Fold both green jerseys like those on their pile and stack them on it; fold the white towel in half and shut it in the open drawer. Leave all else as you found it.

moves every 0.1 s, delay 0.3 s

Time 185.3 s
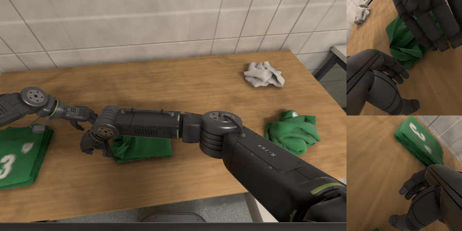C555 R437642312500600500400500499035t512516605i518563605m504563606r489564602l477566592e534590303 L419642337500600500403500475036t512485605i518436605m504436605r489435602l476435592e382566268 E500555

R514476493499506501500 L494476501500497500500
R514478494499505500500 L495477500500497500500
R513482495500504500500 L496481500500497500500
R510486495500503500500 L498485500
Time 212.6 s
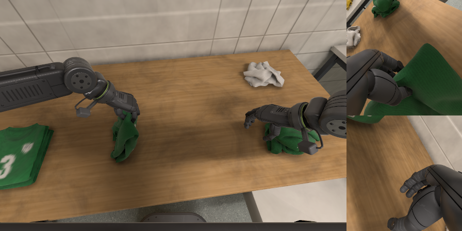C555 R564608314500600500433500575044t512511604i518568605m503568605r489568602l477570592e633553247 L465615329487599498402487485000t512463603i523452605m503452605r490457602l477456592e388557284 E500555

L481486497500500496500
L481486497500500497500
L482486497500500497500
L483485498501500497500
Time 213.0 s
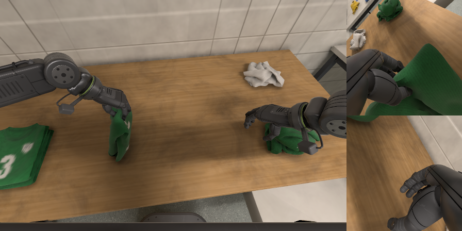C555 R564608314500600500433500575044t512511604i518568605m503568605r489568602l477570592e633553247 L460610328491600499402491485000t512463603i523452605m503451605r490457602l477456592e385556279 E500555

L483485498501500497500
L483485497500500497500
L484484497
L484483498500499498500
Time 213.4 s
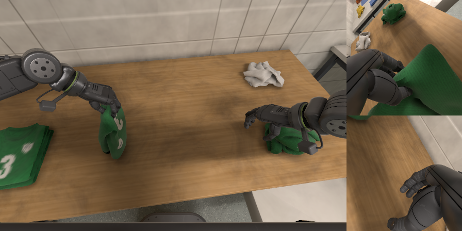C555 R564608314500600500433500575044t512511604i518568605m503568605r489568602l477570592e633553247 L453605328496600500401496485000t512463603i523452606m503451605r490457602l477456592e381555271 E500555

L485483498500498498500
L487484498
L489486498500498499500
L491489499
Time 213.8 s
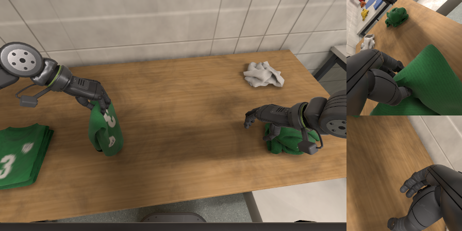C555 R564608315500600500433500575044t512511604i518568605m503568605r489568602l477570592e633553247 L448600327498600500401498485000t512463603i523452606m503451605r490457602l477456592e379554268 E500555

L494492499
hold
hold
hold
